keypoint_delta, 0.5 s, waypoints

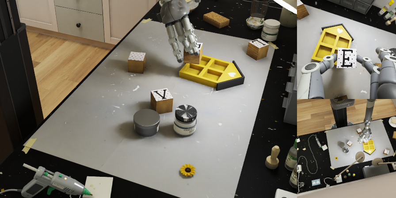R 163 654 1160, 48 82 -32, -28 -21 -94, 53, tips 0 -39 176, 30 95 176, 0 37 178, -30 95 176. Base. Camera 782, 1 61 79, 100 -2 0

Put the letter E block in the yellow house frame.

R521525525489496456475500492t500508499i500500500m500488498r500500500 B500500500
